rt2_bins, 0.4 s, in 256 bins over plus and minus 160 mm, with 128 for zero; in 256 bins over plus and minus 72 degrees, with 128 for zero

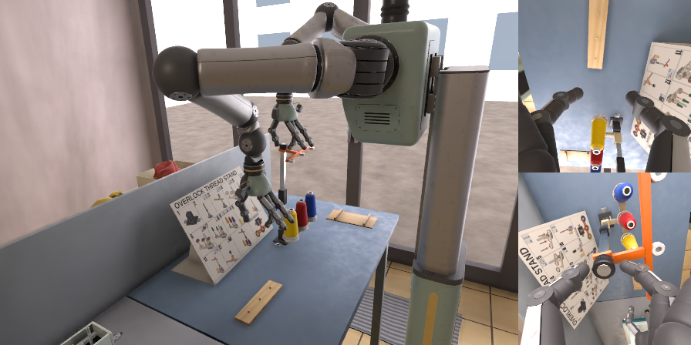R 421 -97 398, 5 0 -100, -99 16 -5, 38, tips 0 -29 145, 23 102 129, 0 27 147, -23 103 129. L 357 201 246, 0 0 -100, 100 1 0, 54, tips 0 37 145, 23 -102 129, 0 -35 147, -23 -103 129. Base. Camera -131 943 701, 51 -80 -33, -85 -52 -5

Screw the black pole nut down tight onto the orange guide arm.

0 128 127 128 124 130 210 177 128 128 128 128 128 128 128 128 128 128 128 128 128 128 128 128 128 128 145 128 128 128 128 128 128 128 128 128 128 128 128 128 128 128
